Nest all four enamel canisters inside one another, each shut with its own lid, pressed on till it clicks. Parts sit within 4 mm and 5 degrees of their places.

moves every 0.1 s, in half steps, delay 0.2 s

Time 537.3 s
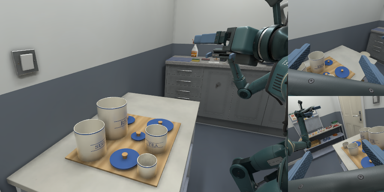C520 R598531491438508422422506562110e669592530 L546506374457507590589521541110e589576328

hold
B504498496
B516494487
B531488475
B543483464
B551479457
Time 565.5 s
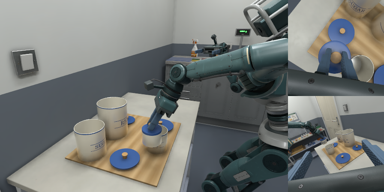C520 R593531536424508436436506576110e671592560 L506579393453588500498499600022e589507352

L528496566500514500500
L518512544500510500500
L510520524500506500500
L504516512
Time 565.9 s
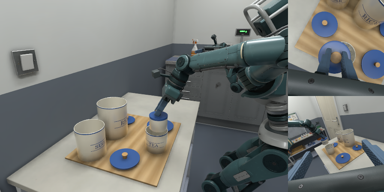C520 R593531536424508436436506576110e671592560 L512575410453588505510500599022e586507353

L502506504
hold
hold
L492504510502500500500
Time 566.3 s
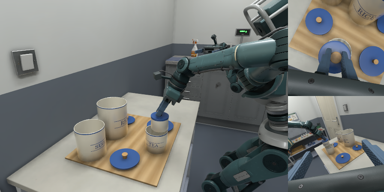C520 R593531536424508436436506576110e671592560 L514578413454588506513500599022e583508353

L486510522502500502500
L486518522502500504500
L494522514
L498526506
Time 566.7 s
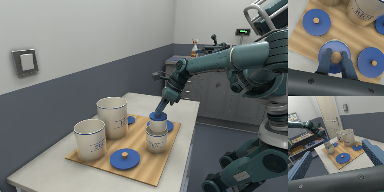C520 R593531536424508436436506576110e671592560 L512579416453588507513499599022e580509354

L500532502
L500546500
L502558500
L500566500
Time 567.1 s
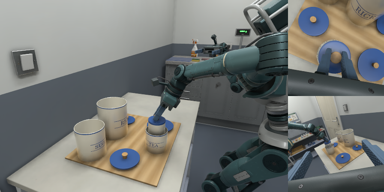C520 R593531536424508436436506576110e671592560 L511585417452587507513499599022e577511354

L500566500
L502558500
L502540500
L500520500
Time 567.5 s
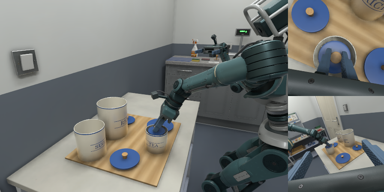C520 R593531536424508436436506576110e671592560 L511600417452587507513499599022e571516356

L500506500
hold
hold
L500504500
L500508500
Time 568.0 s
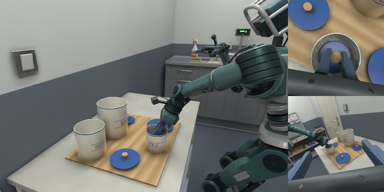C520 R593531536424508436436506576110e671592560 L511603417452587507513499599022e568518356

L500508500
L500506500500500500514
hold
hold
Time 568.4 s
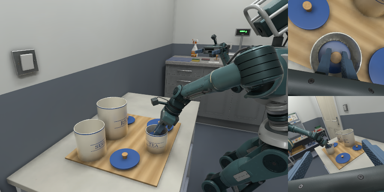C520 R593531536424508436436506576110e671592560 L511605417452587507513499599022e568519356

hold
L500502496
L500484496
L498464500
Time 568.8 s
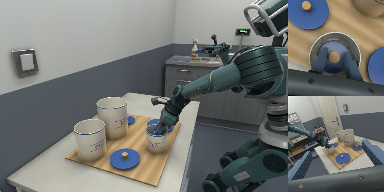C520 R593531536424508436436506576110e671592560 L511604418452587508513499599035e568519356

L496450514
L492448532
L486460562500502500500
L480474588500504502503
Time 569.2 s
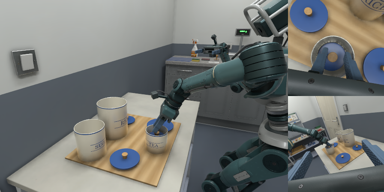C520 R593531536424508436436506576110e671592560 L511597419452587507513499599036e570517356

L474486602
L470490604500502502504
L464494600500502502500
L456494600500504502503
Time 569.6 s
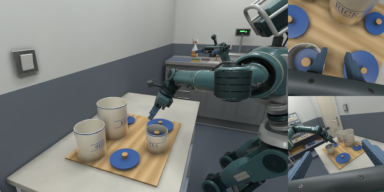C520 R593531536424508436436506576110e671592560 L506592438452587508515499599041e557530361

L446494594e444592594
L438494588500502504500e454564596
L428496582500504504500
L420502576
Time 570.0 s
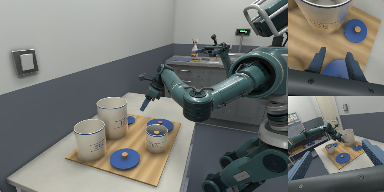C520 R593531536424508436436506576110e671592560 L496590458451587509516499599044e542553379

L420520568500502502500
L428538562502502504500
L444564548502504504500
L462580530
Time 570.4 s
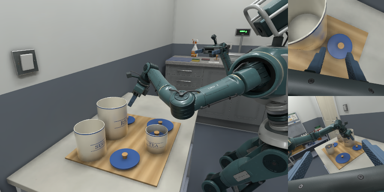C520 R593531536424508436436506576110e671592560 L479593473451587509518500598044e535561399

L480576514
L492556504
L498530498
hold
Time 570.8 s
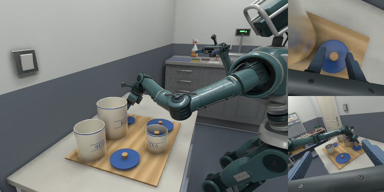C520 R593531536424508436436506576110e671592560 L472607479450586510520500598044e535567408

L500502500
hold
L502504500
L502520500500500502500
L502536500
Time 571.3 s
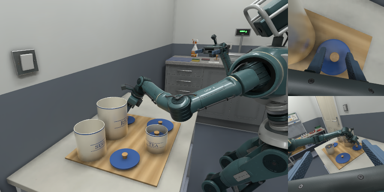C520 R593531536424508436436506576110e671592560 L472610479449586510520500598044e535568407

L500540500
L500530500
L500516500
hold
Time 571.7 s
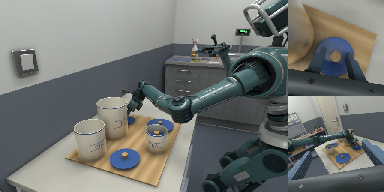C520 R593531536424508436436506576110e671592560 L472616479449585510520500598044e536570407

hold
L500500500500500500460
L500500500500500500460
L500500502500500500460
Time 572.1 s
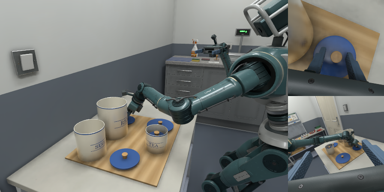C520 R593531536424508436436506576110e671592560 L472618479449585510520500598044e537571407

hold
L500500500
hold
L502488498
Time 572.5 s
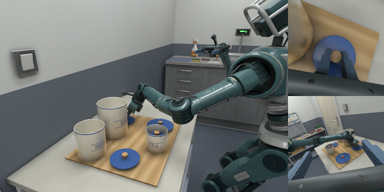C520 R593531536424508436436506576110e671592560 L472618479449585510520500598022e537571408

L506466498500502500500
L524446498500504500500
L556438494500504500500
L584442490500506500500
L600454488498508500500
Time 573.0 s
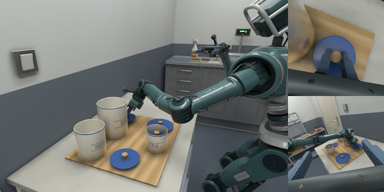C520 R593531536424508436436506576110e671592560 L475611479449585511521500598022e536569406

L606466486498508500500
L610472484500506498500
L608474476500508498500
L602474462500508498500
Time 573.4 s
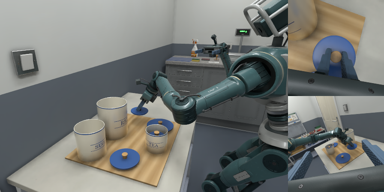C520 R593531536424508435436506576110e671592560 L494601477449585514526501596022e537566397

L586472442498508498500
L566470420498508498500
L538472406500508498500
L514474396500508500500
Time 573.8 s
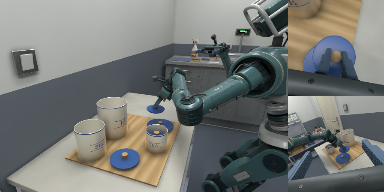C520 R593531536424508435436506576110e671592560 L515595470450585517532500595022e540561387

L496476392500508500500e592342390
L482478394500508498500e608344416
L476484396500506498500e612368440
L474490394500506500500
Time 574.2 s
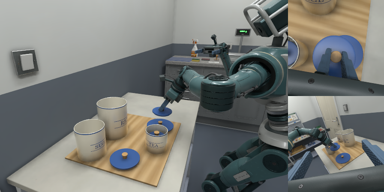C520 R593531536424508435436506576110e671592560 L520589449451585519538500593022e553535364

L478502410500504500500
L484516440500504500500
L488520466
hold
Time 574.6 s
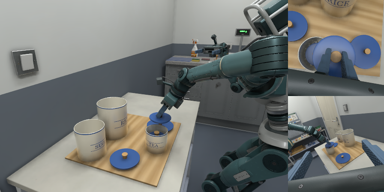C520 R593531536424508435436506576110e671592560 L516587427452585522541500591022e575512355

L500502496
hold
hold
L492502490
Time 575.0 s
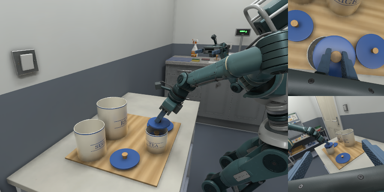C520 R593531536424508436436506576110e671592560 L514590423453585522543500591022e577510354

L486506480
L486514478502500500500
L490520482
L494520490
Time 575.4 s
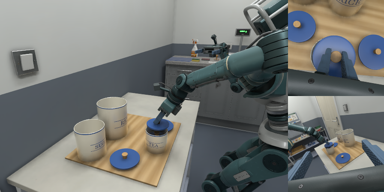C520 R593531536424508436436506576110e671592560 L513591420453585522543500590022e578510354

L498516496
L500514500
L500512500
L500508500
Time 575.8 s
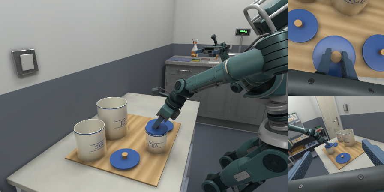C520 R593531536424508436436506576110e671592560 L511595418453585523543499590022e577510354

hold
hold
L500514500
L500524500
L500532500
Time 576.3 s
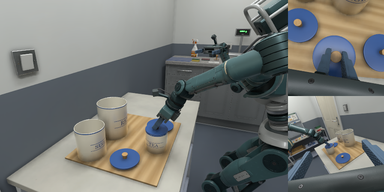C520 R593531536424508436436506576110e671592560 L512596418452585523543500590022e577511354

L500538500
L500544500
L500546500
L500548500
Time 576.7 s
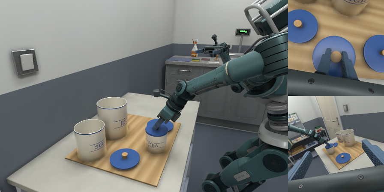C520 R594531536424507435436506576110e671592559 L511596418450583523543500590022e577512354

hold
hold
L502524500
L502502500
L500482500
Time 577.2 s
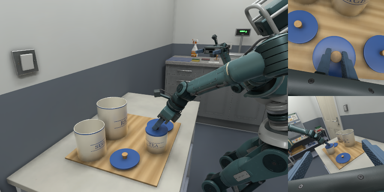C520 R594531536424507436436506576110e671592559 L511596418449583523543501590022e577512354

L498460500500498496500
L490434500500496500500
L478420498500494500500
L458412496500492502500
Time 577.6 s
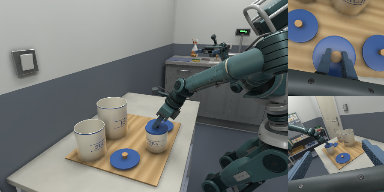C520 R593531536424508436436506576110e671592560 L511592418453585523542499591022e578510354

L442414494500492502500
L426422492500490502500
L416434492500490500500
L408444492502490500500
